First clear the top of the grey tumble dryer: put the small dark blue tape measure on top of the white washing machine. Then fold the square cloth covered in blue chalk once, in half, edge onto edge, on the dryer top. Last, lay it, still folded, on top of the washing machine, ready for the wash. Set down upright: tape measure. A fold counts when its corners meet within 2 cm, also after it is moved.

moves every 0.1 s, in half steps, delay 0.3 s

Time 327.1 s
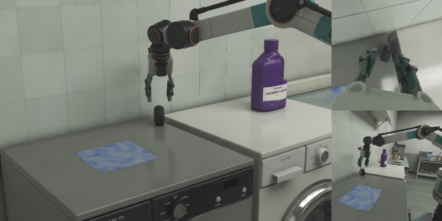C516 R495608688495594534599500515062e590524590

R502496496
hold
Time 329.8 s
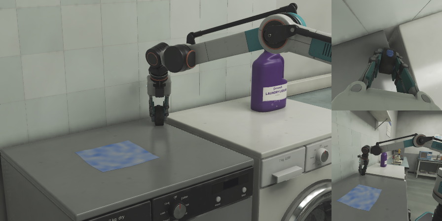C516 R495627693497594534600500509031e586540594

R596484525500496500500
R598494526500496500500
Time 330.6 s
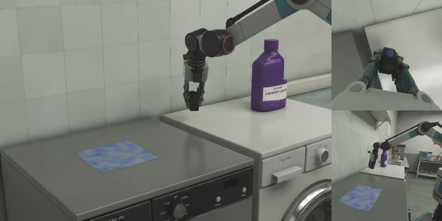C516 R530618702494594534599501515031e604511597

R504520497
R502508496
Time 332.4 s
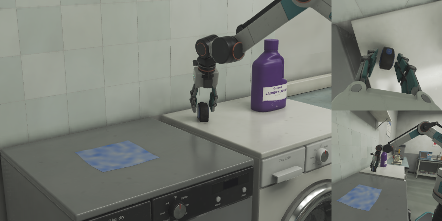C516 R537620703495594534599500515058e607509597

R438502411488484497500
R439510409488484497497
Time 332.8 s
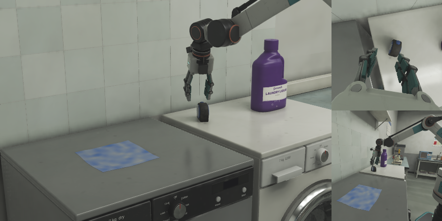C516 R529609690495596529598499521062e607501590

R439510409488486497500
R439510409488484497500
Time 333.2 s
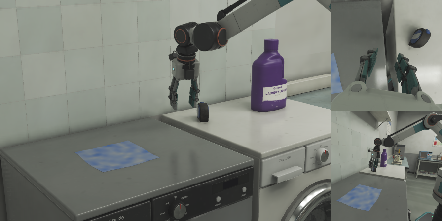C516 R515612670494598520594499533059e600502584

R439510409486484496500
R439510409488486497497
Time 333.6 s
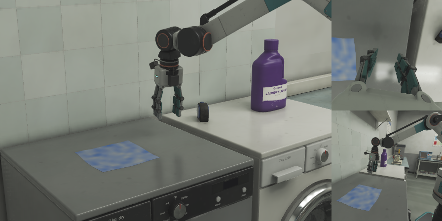C516 R501615651496599511590499544059e593505579

R459506437492488498500
R475502459494494499500
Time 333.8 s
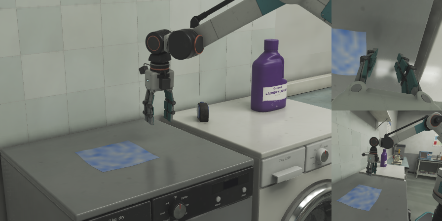C516 R494616641497600506587500549059e589507576

R490498484
hold
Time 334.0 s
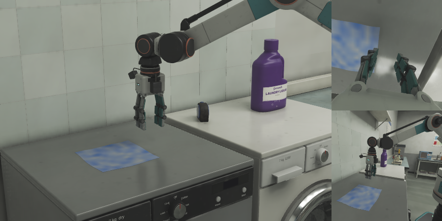C516 R488618632498600502584500554056e585511573

hold
hold
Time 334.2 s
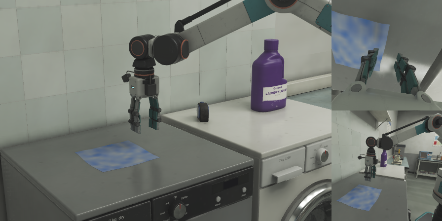C516 R484618627499600500583501556056e583512572

R495522491
R489548486
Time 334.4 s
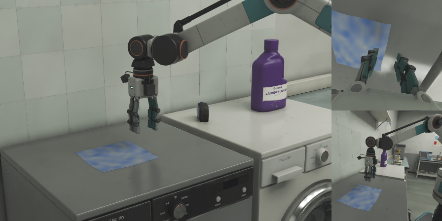C516 R484618627499600499583501556056e583513572

R487560485
R492558489500498500500
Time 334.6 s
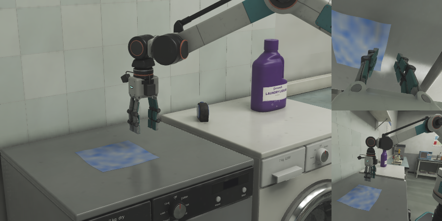C516 R484618627499600499583501556056e583513572

R499542493
R502526496500500500488
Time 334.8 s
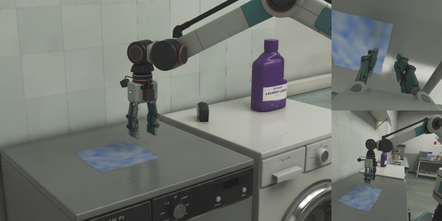C516 R483624625499600499583502556056e581516572

R498508495
R493508492500500500477
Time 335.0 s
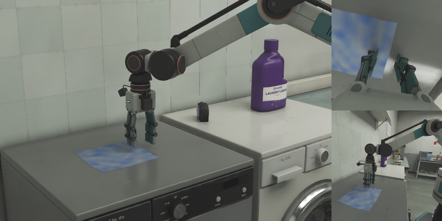C516 R482631624499600499583501556056e579520573

R489508490
R490510493501500498487
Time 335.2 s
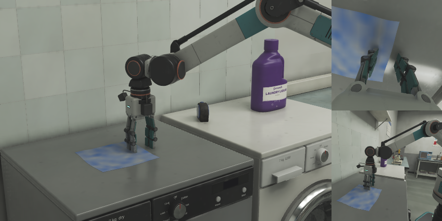C516 R482633624499600499582502557056e579521573

R488510492
R490510493500500500490
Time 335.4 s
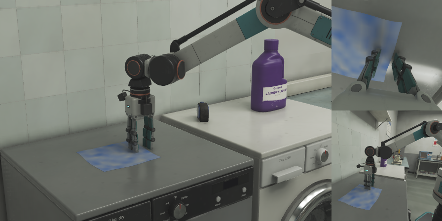C516 R481633623498600499582502557035e578522573

R490510493500500500490
R492510494501502498492
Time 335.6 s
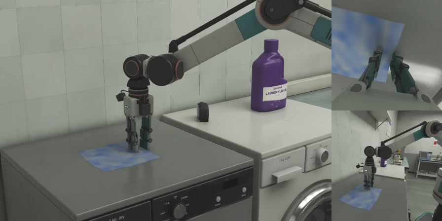C516 R480633622499600499582502557024e578523572

R491510491503502499494
R492510494
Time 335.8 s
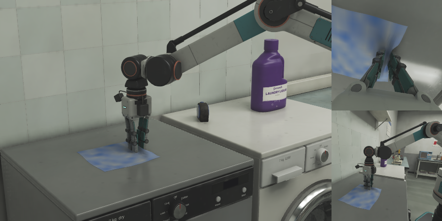C516 R478633622498600499582502557015e577524572

R494510495
hold
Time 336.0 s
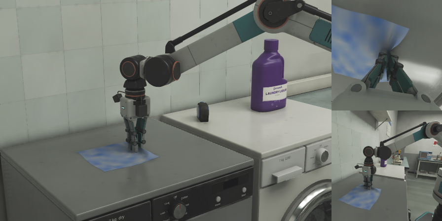C516 R477633621499600499583502556004e577525572

hold
hold
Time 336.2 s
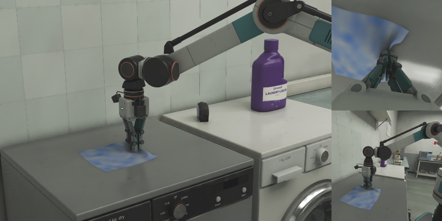C516 R477633620499600499583501556002e576525571

R510504498
R522496499
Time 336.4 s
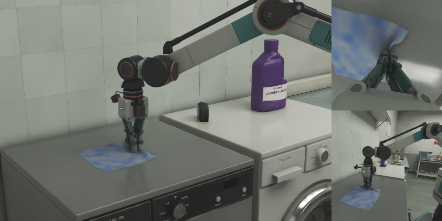C516 R476633620499600499583501556002e576526571

R539494503
R551492504
R556492504
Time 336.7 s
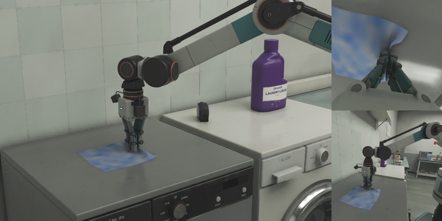C516 R477633620499600499583501556002e576525571

R557494505
R559496506
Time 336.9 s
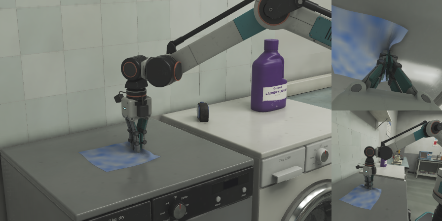C516 R480633620499600499583501556002e578521571

R560496504
R560496504
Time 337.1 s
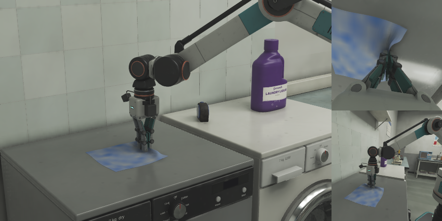C516 R486633621499600500583501556002e581516571

R559496506
R553496505
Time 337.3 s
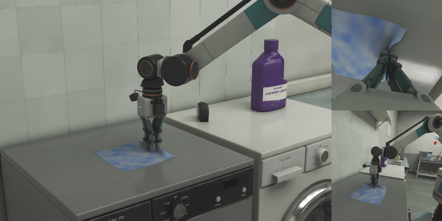C516 R493633622498600500583501556002e584512572

R543498503
R526498501
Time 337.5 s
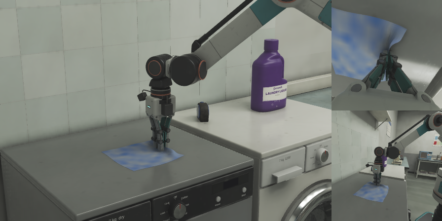C516 R499633622498600500583502556002e587508572

hold
hold
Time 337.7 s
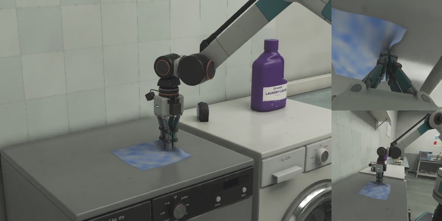C516 R505633623498600500583502556002e589505573

hold
R502496496
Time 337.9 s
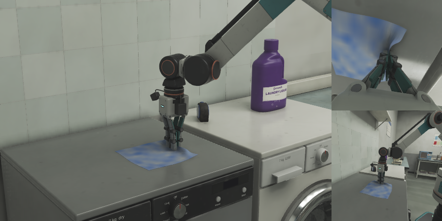C516 R508633624498600500583502556002e590503573

hold
R496486494502498496500
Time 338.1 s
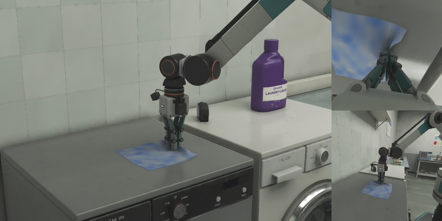C516 R508633624499600500583501556002e590503573

R491476491506498492500
R484466486507498490500
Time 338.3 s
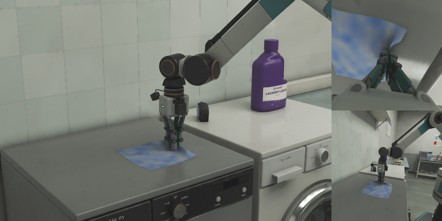C516 R508633623499600500583501556002e590503573

R478462481508498488500
R466466473510498487500
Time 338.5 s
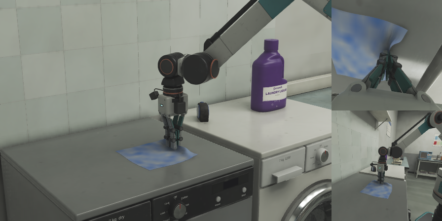C516 R507631623501600501582499557002e590503572

R458474467511498485500
R453484463512498484500
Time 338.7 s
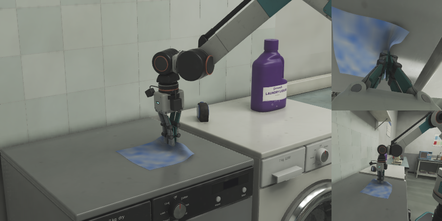C516 R505628621505600503582494557002e589503570

R452492462512498484500
R452502462513498482500
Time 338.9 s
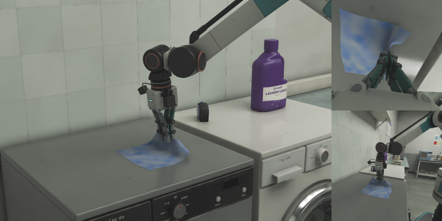C516 R501624618510599507581487558002e587503568

R453510463516500481500
R456516466516500479500
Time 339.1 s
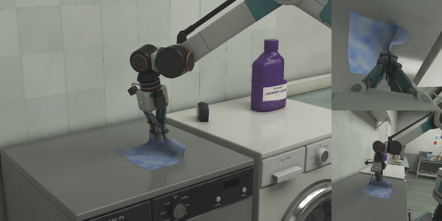C516 R496623614517598512579479557002e583507564

R461520471516500479500
R469522477516500479500
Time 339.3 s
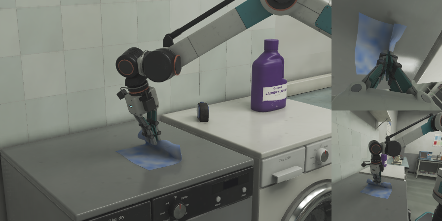C516 R490624610524596517577471557002e578512561

R476520480516500479500
R490510489511500485500
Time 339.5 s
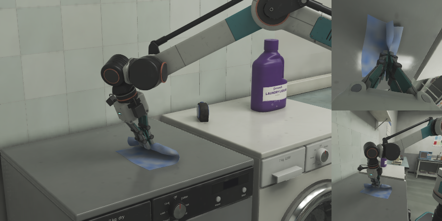C516 R485626607532592523574461554002e573521558

R500502496
hold
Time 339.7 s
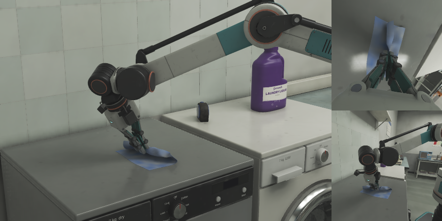C516 R482629604539587529571451551002e568531556

hold
hold
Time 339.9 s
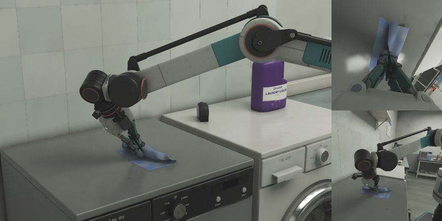C516 R480630603543584532568446550002e565540554

hold
hold
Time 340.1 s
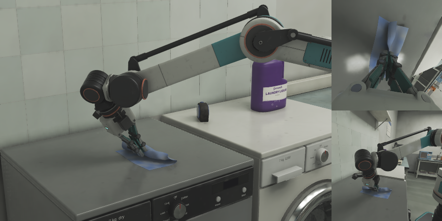C516 R481630603543585531568447550002e565540554

R502498501
hold
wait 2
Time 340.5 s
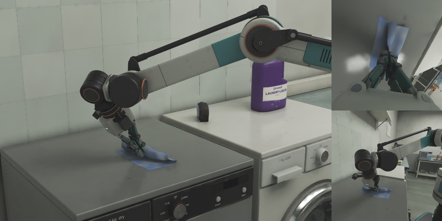C516 R481630603543585531568447550002e565540554

hold
R502496501500500500513
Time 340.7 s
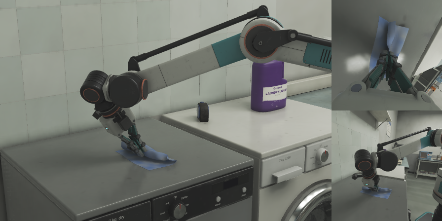C516 R481630604543585531568447550002e565540554

hold
hold
hold
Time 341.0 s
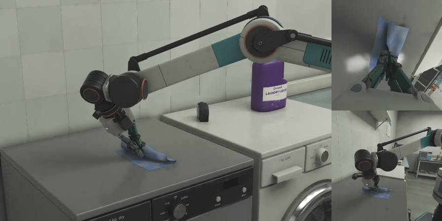C516 R481630604543585531568447550002e565540554

R496496494496500505514
R483494485491500514500
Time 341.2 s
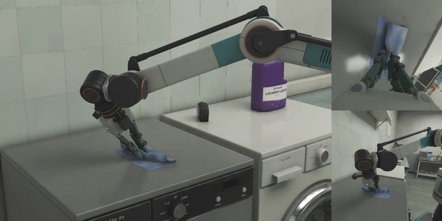C516 R481630604543585531568447550015e565540554

R471490477487500518508
R465486470484500521500
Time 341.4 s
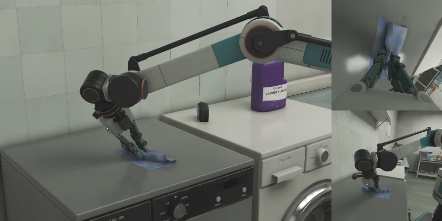C516 R480630604543585531569447550018e565540554

R468472474483500523505
R480448482483500527500
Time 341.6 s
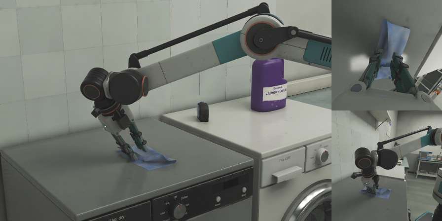C516 R478630602538588528572453552032e565538554

R494442489484504525503
R508454493489510519500
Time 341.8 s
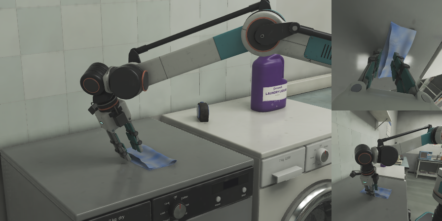C516 R474628598531593522575462555036e566536554

R511474494494518513500
R514486493498528508500
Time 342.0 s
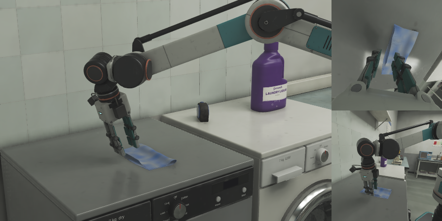C516 R472622597522596516578473556040e569528554

R516492494499534506500
R520494494499536506500
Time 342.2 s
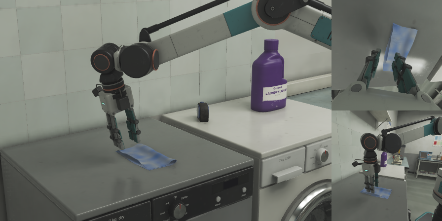C516 R473618596516598512582480553041e572520555

R523496493500536504504
R521496492502534505500
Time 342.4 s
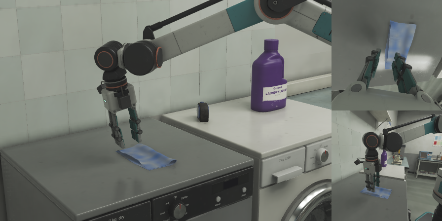C516 R474618595515598509589483543041e574517555

R521498492502534505505
R522500491500536504500
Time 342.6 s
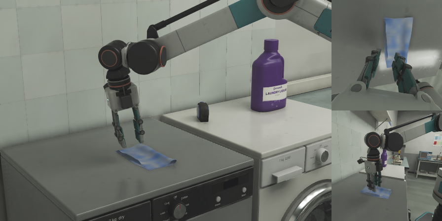C516 R476617595514599507594485530041e575514556

R522500491500536504506
R521498492500534504500
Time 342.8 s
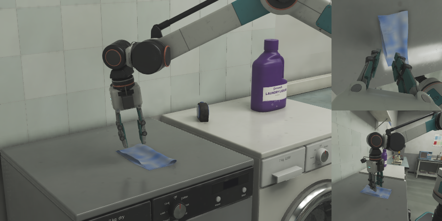C516 R478617594512599506598487517041e577511555

R523498493499534506500
R523498493501536507500
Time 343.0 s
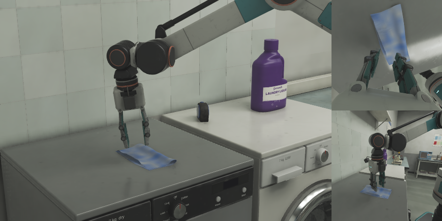C516 R481618593511599505599488504047e578509555

R523498493502536505500
R522498491500534504500
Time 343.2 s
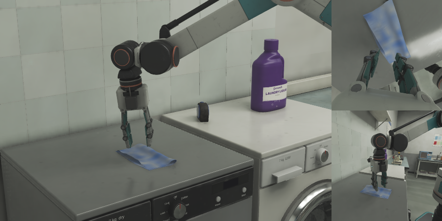C516 R483618592510599503599490490047e580507555

R521498492500534504504
R521498492500536504500
